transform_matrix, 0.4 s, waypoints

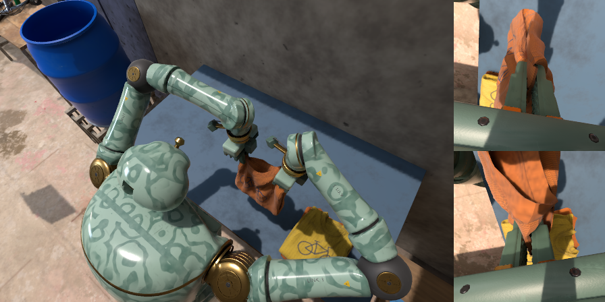R 375 -202 321, -1 11 -99, 100 1 -1, 7. L 374 -57 323, 0 -9 -100, 100 1 0, 7. Base. Camera 60 -300 1020, 37 37 -85, 61 -79 -8
right matrix: -0.011 1.000 -0.012 0.375 0.994 0.012 0.112 -0.202 0.112 -0.011 -0.994 0.321; gripper: 0.007
left matrix: -0.012 1.000 -0.003 0.374 0.996 0.011 -0.086 -0.057 -0.086 -0.004 -0.996 0.323; gripper: 0.007
base: 0.000 0.000 0.000

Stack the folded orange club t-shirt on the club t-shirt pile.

right matrix: -0.013 1.000 -0.012 0.375 0.993 0.014 0.113 -0.203 0.113 -0.011 -0.994 0.321; gripper: 0.006
left matrix: -0.015 1.000 -0.003 0.374 0.996 0.014 -0.086 -0.057 -0.086 -0.004 -0.996 0.323; gripper: 0.005
base: -0.023 -0.082 0.000
